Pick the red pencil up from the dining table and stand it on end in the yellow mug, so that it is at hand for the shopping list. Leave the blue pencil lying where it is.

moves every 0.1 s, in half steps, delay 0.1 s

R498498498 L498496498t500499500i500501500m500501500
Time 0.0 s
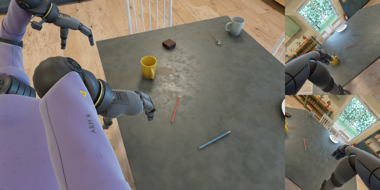C551 R489601312500600499595500530083t517489604i526592607m507592607e493565234 L437612403500600500405500470083t517511604i526408607m507408607e364619416

L509502495t500489501i500512500m500512500
L527510491500504500500
Re502502500 L548518485500506500500t500485501i500511500m500511500e533496515
L566526482500508500500t500487500i500511500m500511500e540492520
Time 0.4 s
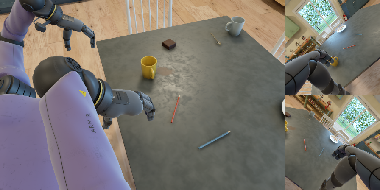C551 R489601312500600499595500530083t517489604i526592607m507592607e493565234 L441614403499600499404499471067t517501605i526418607m507418607e365618416

L578532480500510498500t500487500i500512500m500512500e544482519
L585538478500510498500t500487500i500512500m500512500e549478517
L589540477500510498500t500488500i500512500m500512500
L589540477500512500500t500498500i500503500m500501500
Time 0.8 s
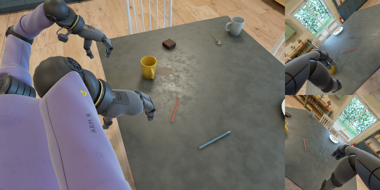C551 R489601312500600499595500530083t517489604i526592607m507592607e493565234 L458622398499600500402499478038t517486606i526432607m507432607e374615420

L589540477500512500500t501487497i500510497m500505498
Re502502500 L589542477500512498500t500498500i500505500m500505500e565470509
L589544477500512498500t500498500i500505500m500505500e566466505
L589544479500512498500t500492499i500507499m500503500e570466501
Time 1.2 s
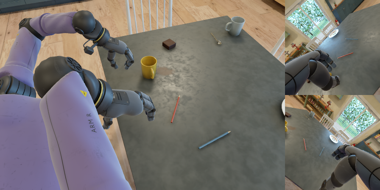C551 R490601312500600499595500530083t517489604i526592607m507592607e493565234 L478631394499600500401499487023t517478605i526440606m507440606e388610423

L587548479500514498500t500501500i500501500m500501500e575472497
L585550478500514498500i500499500m500499500e577474494
L583552478500514498500e579478490
L582552480498516498500e580476484
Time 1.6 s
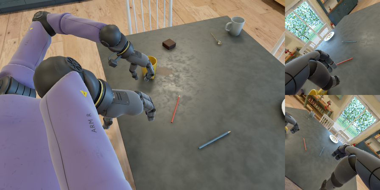C551 R490601312500600499595500530083t517489604i526592607m507592607e493565234 L497643389499600500400499497021t517478605i526441606m507441606e404603422

R498498496 L580556480498516498500e583476478
L578558480500516498500e585482474
L574564481500518498500e587490471
L570566483500520498500
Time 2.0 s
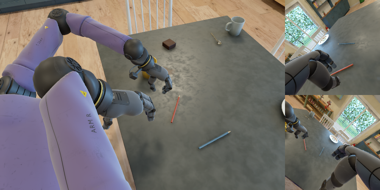C551 R490601312500600499595500530083t517489604i526592607m507592607e493565234 L515656385499600500400499510024t517479605i526440606m507440606e422599417

L566574484500522498500
L560580486500522498500e575540469
L545576488500522498500e563544472
L531568493500518498500e546546479
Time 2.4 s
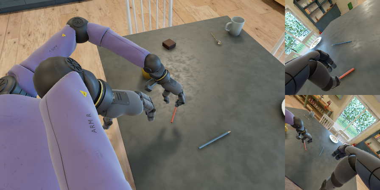C551 R490601312500600499595500530083t517489604i526592607m507592607e493565234 L529673382499600500403499526024t517479605i526440606m507440606e438603410

L517556496500512498500e532534483
L504540496e526516484
L500520496e515506489
hold
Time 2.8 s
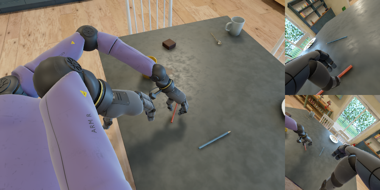C551 R490601312500600499595500530083t517489604i526592607m507592607e493565234 L532685381500600500406500533024t517479605i526440606m507440606e445609406

hold
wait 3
L496496498
L494494495
hold
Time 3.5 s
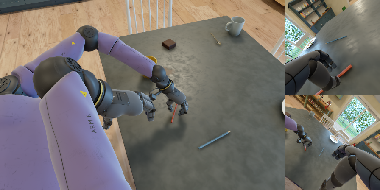C551 R490601312500600499595500530083t517489604i526592607m507592607e493565234 L532685381500600500406500533024t517479605i526440606m507440606e446609406

hold
hold
L498496500
L500498504t500499500i500501500
L499498508t500500501i500500501
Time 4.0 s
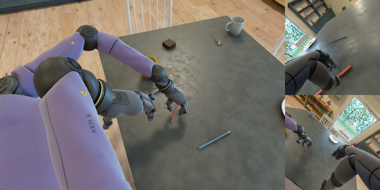C551 R490601312500600499595500530083t517489604i526592607m507592607e493565234 L532685381500600500406500533024t517479605i526440606m507440606e445609406

L499500508t500499500i500501500
L499500508500498500500t500498500m500501500
L499500510t500499500m500501500e507500495
L499498510t500498500i500501500
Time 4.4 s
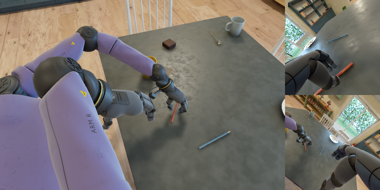C551 R490601312500600499595500530083t517489604i526592607m507592607e493565234 L532685383500600500405500533022t517478605i526440606m507440606e445610407

L501496508i500501500
L499502508i500502500m500502500
L500504504500498500500t500499500m500501500
L498506498i500502500m500502500
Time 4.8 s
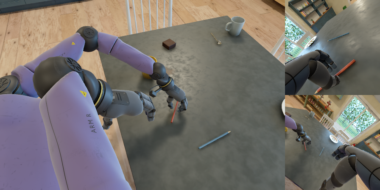C551 R490601312500600499595500530083t517489604i526592607m507592607e493565234 L533686386500600500405500532019t517477605i526442606m507442606e445610406

L496508496t500498500m500501500
L496508498t499500500m500500501
L498508498t500498500i500501500m500501500
L498508498t499500500m500501500
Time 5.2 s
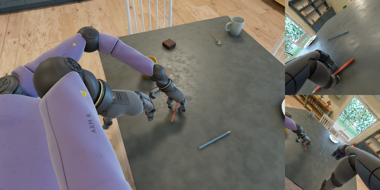C551 R490601312500600499595500530083t517489604i526592607m507592607e493565234 L532688386500600500405500532017t517476605i526443606m507443606e446610406

L498496498t500498500i500501500
hold
Lt500498500i500501500
Lt500498500i500502500m500501500
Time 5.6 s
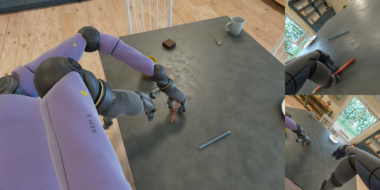C551 R490601312500600499595500530083t517489604i526592607m507592607e493565234 L533688386500600500405500532014t517474605i526444606m507444606e447610405

hold
hold
Lt500502500i500499500m500499500
Lt500496500i500505500m500505500
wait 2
Lt500496500i500505500m500505500
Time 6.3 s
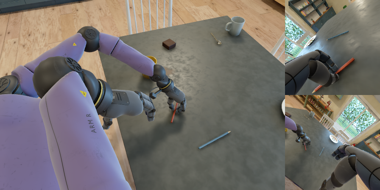C551 R489601312500600499595500530083t517489604i526592607m507592607e493565234 L533688386500600500405500532005t517470606i526449606m507449606e447609405

Lt500496500i500505500m500505500
Lt500501500i500505500m500499500
Lt500497499i500500499m500499500
hold
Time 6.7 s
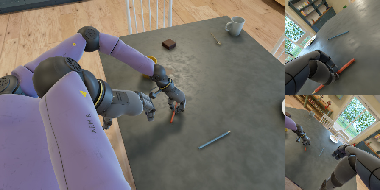C551 R489601312500600499595500530083t517489604i526592607m507592607e493565234 L533688386500600500405500532002t517470606i526453607m507453607e447609405

Lt500495499i500502499m500501500
hold
Lt500497499
hold
